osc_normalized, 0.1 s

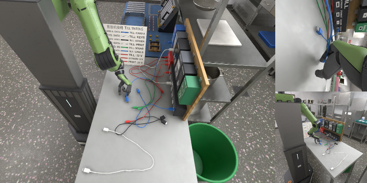R -88 -364 846, -70 21 -68, -25 -97 -5, 17, tips 15 24 124, 15 69 126, 7 44 74, -10 40 66. Base. Camera -649 -487 1628, 61 3 -79, 7 -100 2

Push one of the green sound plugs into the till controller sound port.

[0.004, -0.001, -0.009, -0.037, -0.065, -0.025, 0.63, 0.000, 0.000, 0.000, 0.000, 0.000, 0.000, 0.000, 0.000, 0.000, 0.000, 0.000, 0.000, 0.000, 0.000, 0.000]
